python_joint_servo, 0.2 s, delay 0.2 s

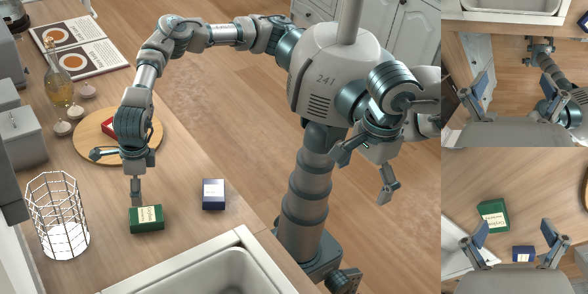R joints 106 9 -110 64 -70 82 -101, 586 -28 75, 0 -1 -100, -47 -88 1, 96. L joints 15 131 12 109 137 -98 22, 302 392 335, 0 0 -100, 0 -100 0, 96. Torso joints 369. Base. Camera 870 777 995, -40 -62 -68, -85 52 3
right.servo_j([1.858, 0.153, -1.912, 1.118, -1.216, 1.423, -1.762])
right.gripper.move(0.096)
left.servo_j([0.269, 2.285, 0.206, 1.907, 2.395, -1.718, 0.390])
left.gripper.move(0.096)
torso.move(0.369)
base.move(0.000, 0.000, 0.000)

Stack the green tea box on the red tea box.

right.servo_j([1.806, -0.010, -1.897, 0.913, -1.221, 1.441, -1.906])
left.servo_j([0.269, 2.288, 0.208, 1.908, 2.398, -1.717, 0.392])
